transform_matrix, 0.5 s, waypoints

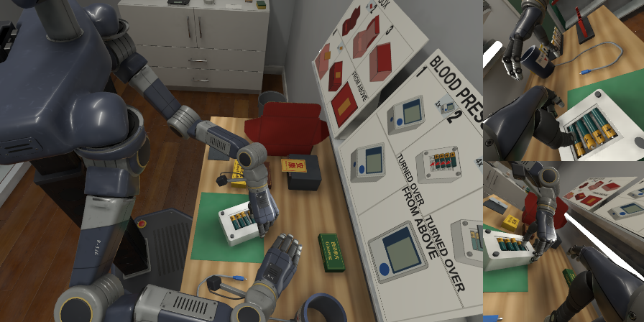R 373 -421 898, 33 29 -90, 68 59 44, 96, tips 15 -24 116, 21 118 117, 4 118 118, -12 119 114, -28 113 96. L 382 -281 837, 0 1 -100, -3 100 1, 36, tips 15 -11 124, 15 -82 126, 6 -43 74, -10 -40 66, -21 -39 60. Base. Camera 187 -625 1606, 23 61 -76, 95 -32 3
right matrix: -0.656 0.678 0.333 0.373 0.755 0.589 0.288 -0.421 -0.001 0.440 -0.898 0.898; gripper: 0.096; thumb: 0.015 -0.024 0.116; index: 0.021 0.118 0.117; middle: 0.004 0.118 0.118; ring: -0.012 0.119 0.114; little: -0.028 0.113 0.096
left matrix: -0.999 -0.034 0.002 0.382 -0.034 0.999 0.007 -0.281 -0.002 0.007 -1.000 0.837; gripper: 0.036; thumb: 0.015 -0.011 0.124; index: 0.015 -0.082 0.126; middle: 0.006 -0.043 0.074; ring: -0.010 -0.040 0.066; little: -0.021 -0.039 0.060
base: 0.000 0.000 0.000

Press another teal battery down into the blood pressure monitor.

right middle: 0.004 0.119 0.118; ring: -0.012 0.118 0.115; little: -0.028 0.115 0.093
left matrix: -0.999 -0.035 0.002 0.356 -0.035 0.999 0.002 -0.269 -0.002 0.002 -1.000 0.848; gripper: 0.037; thumb: 0.015 -0.011 0.125; middle: 0.006 -0.044 0.073
